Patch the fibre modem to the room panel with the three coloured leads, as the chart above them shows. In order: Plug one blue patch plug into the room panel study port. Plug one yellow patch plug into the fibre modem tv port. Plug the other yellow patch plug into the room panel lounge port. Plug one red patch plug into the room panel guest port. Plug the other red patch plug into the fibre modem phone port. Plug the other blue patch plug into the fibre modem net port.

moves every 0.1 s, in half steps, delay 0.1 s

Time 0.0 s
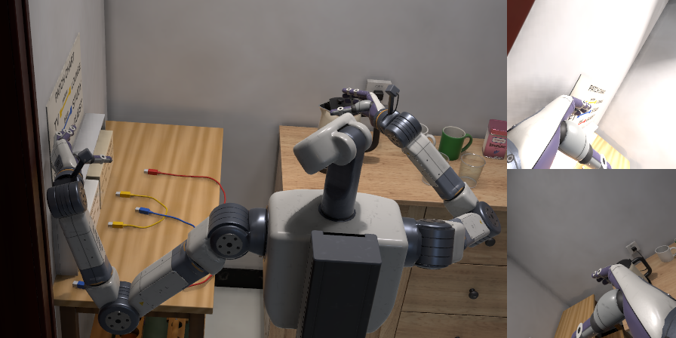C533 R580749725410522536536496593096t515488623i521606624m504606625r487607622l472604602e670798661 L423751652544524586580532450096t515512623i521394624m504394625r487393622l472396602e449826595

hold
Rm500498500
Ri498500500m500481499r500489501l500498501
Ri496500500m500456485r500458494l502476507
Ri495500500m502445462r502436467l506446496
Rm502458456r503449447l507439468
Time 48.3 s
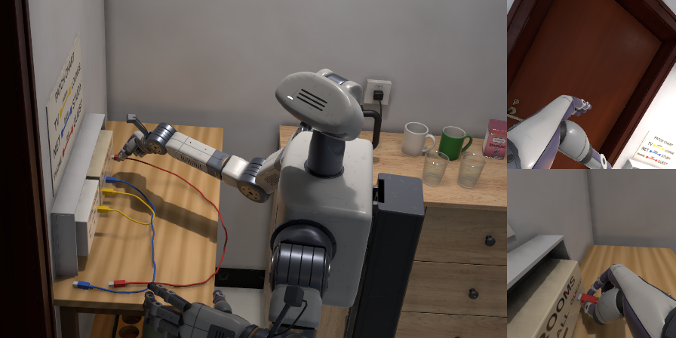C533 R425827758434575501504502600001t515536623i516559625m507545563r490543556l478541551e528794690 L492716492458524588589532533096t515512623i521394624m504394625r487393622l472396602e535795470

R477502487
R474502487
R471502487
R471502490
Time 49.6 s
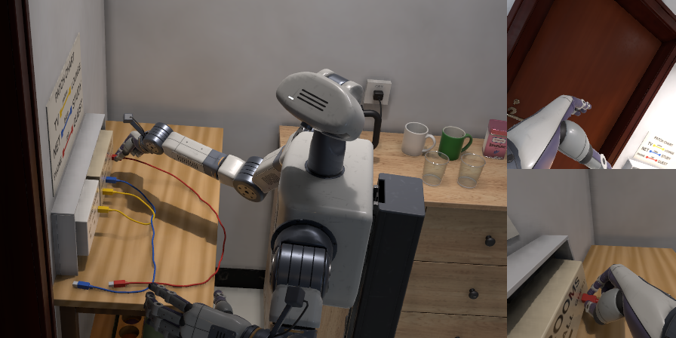C533 R423827758434575501504502600000t513537623i516560625m507545562r490543556l478541551e525793690 L492716492458523588589532533096t515512623i521394624m504394625r487393622l472396602e535795470

R504500501
hold
R497498500
R493498499t504525489i505473488
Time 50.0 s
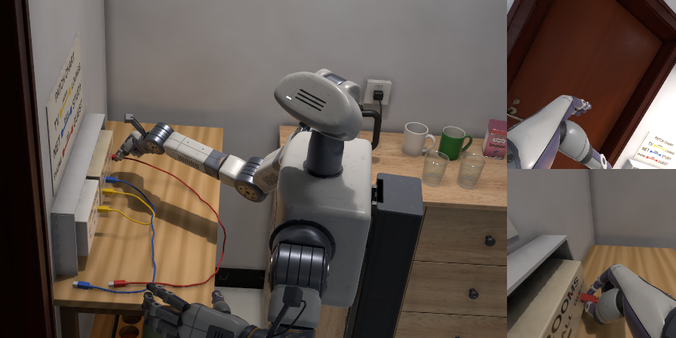C533 R423827758434575501504502600001t514537623i516560625m507545562r490543556l478541551e526794690 L491716492458524588589532534096t515512623i521394624m504394625r487393622l472396602e535795470

R496500499t501509497i501490497
Rt500499500i500501500
R500500500t500497500i500503500
R501496499t500495500i500505500
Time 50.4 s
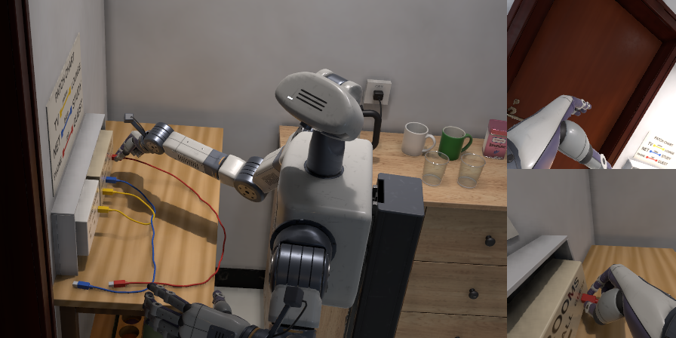C533 R423827758434575501504502600003t513535623i515562625m507545562r490543556l478541551e526794690 L491716492458524588589532533096t515512623i521394624m504394625r487393622l472396602e535795470

R510478495t501489501i500509500m500499505r500498503l500500503
R521460484500498500500i500508500m500499504r500499503l500499503
R528460452i500503500m499500506r500498506l501498506e547520500
R528476417501496499500t501498500m499500506r500499503e553532487
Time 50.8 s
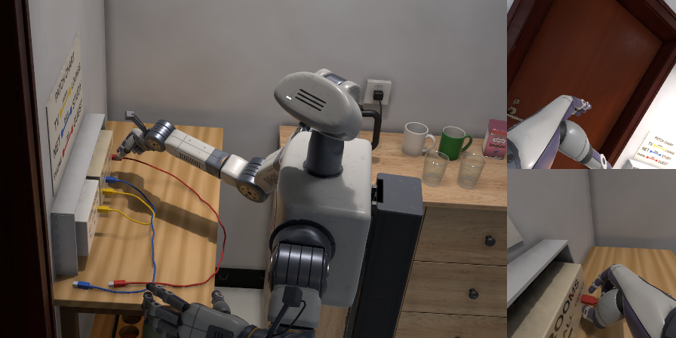C533 R426821756434575500503502600017t514525624i515571625m507544566r490542559l478541554e531796691 L491716492458524588589532533096t515512623i521394624m504394625r487393622l472396602e535795470

R524492394500494497500m499500506l500500503
R523498387500494497500m500500502r500500502l500500502
R521500383499494499500m500500502l500500502
R521502383500494500500m500500502r500500502e538534459
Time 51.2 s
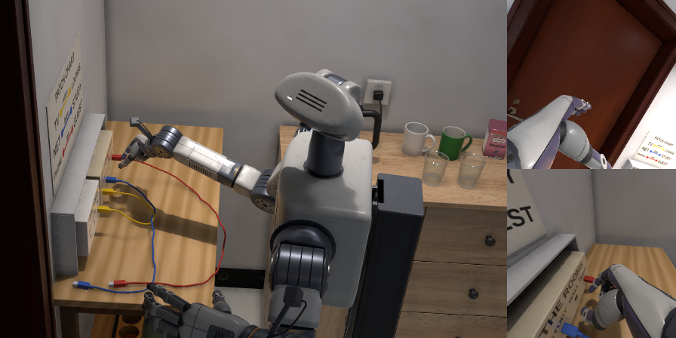C533 R431819735435576499500501600017t515525624i515570625m506544572r490541563l478540558e540803684 L491716492458524588589532533096t515512623i521394624m504394625r487393622l472396602e535795470

R523502385501494499500r500500502
R523502385500494497500m500500502r500500502
R523502385500492497500
R521502383r500499501e527522454
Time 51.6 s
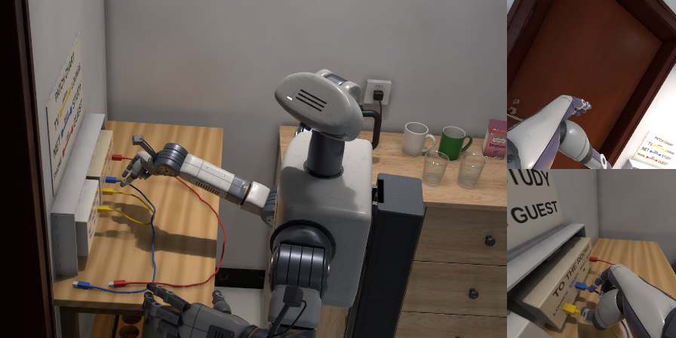C533 R435819712435576497496501600017t515525624i516570625m506544574r490541565l478540559e546809674 L491716492458524588589532533096t515512623i521394624m504394625r487393622l472396602e535795470

R523502385501494499500e524520454
R523502385501494499500e521520451
R523510385500494497500e521520448
R520518387499494499500e519518447
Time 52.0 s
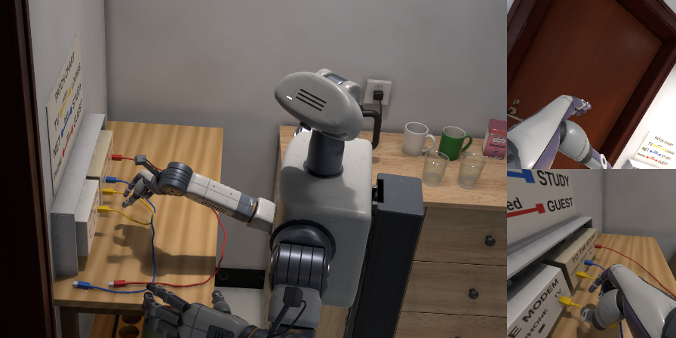C533 R440820689437577495492500600017t515525624i516570625m506544574r490540566l478540559e551813665 L491716492458524588589532533096t515512623i521394624m504394625r487393622l472396602e535795470

R518530389499494499500e523516445
R517540393500494500500e523510464
R517546396501494499500e521506481
R517550399500494497500e512502492
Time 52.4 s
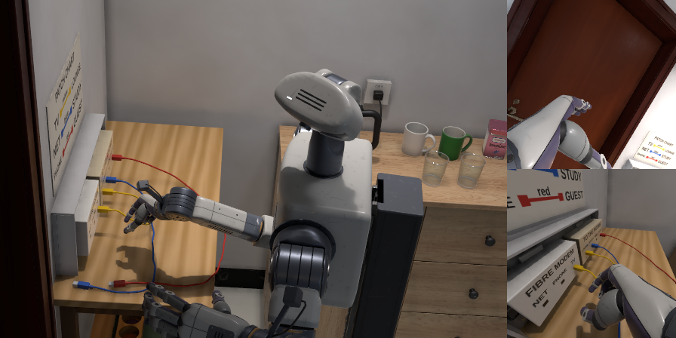C533 R443826666437577493488500599017t515525624i516570625m506544574r490540566l478540559e555816657 L491716492458524588589532533096t515512623i521394624m504394625r487393622l472396602e535795470

R517552399500494497500e510502490
R518550402e503502491
R514540417500496500500e496500499
R509528440500496500500e496500496
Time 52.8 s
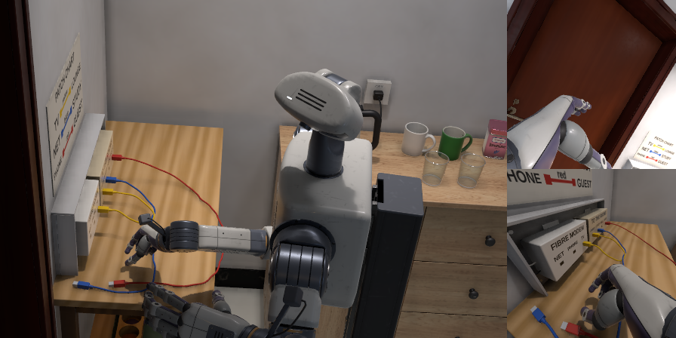C533 R447836646438578491485500599017t515525624i516570625m506544574r490540566l478540559e556816655 L491716492458524588589532533096t515512623i521394624m504394625r487393622l472396602e535795470

R504516469
R502506489499498499500
hold
hold
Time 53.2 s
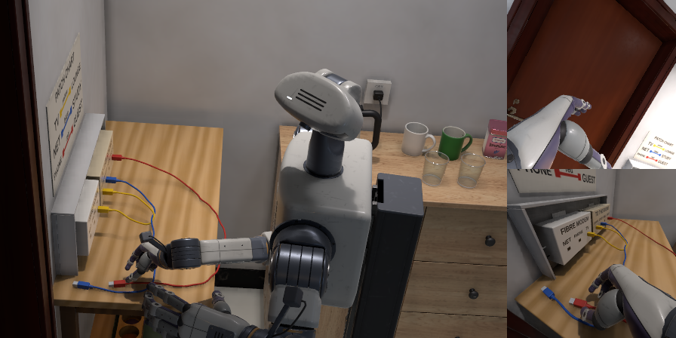C533 R447839640439578490484500599017t515525624i516570625m506544574r490540566l478540559e556816654 L491716492458524588589532533096t515512623i521394624m504394625r487393622l472396602e535795470

hold
hold
hold
R501500501
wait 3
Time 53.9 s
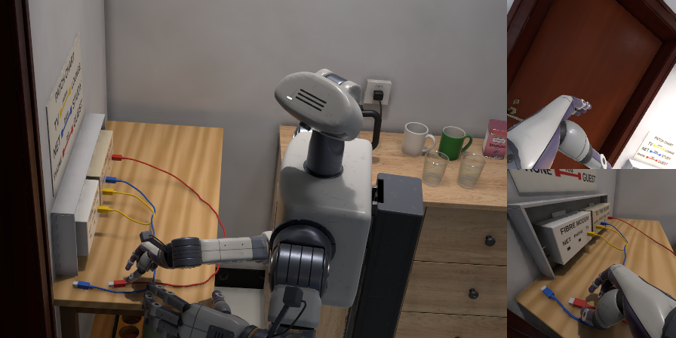C533 R448839641439578490484500599017t515525624i516570625m506544574r490540566l478540559e556816655 L491716492458524588589532533096t515512623i521394624m504394625r487393622l472396602e535795470

R487516496500498500500t500501500i500498500
R476532494501496499500t501507499i501493499m500500498r500500499l501500499
R473538494t500502500i500498500m500500499r500500501l501499500
R479530497500498500500t500507499i500493499m500500498r500501499l500500499e478498512
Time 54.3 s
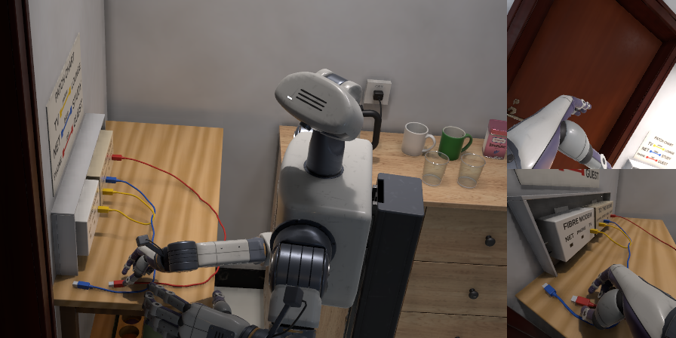C533 R444844640440579489482500598011t516529624i516565625m506544573r490540565l479539559e553816654 L491716492458524588589532533096t515512623i521394624m504394625r487393622l472396602e535795470

R489518498t499502501i499497501m500500501r500500501l500500501e484496518
R497510500
Rt500502501i500497501
Rt500505500i500494500
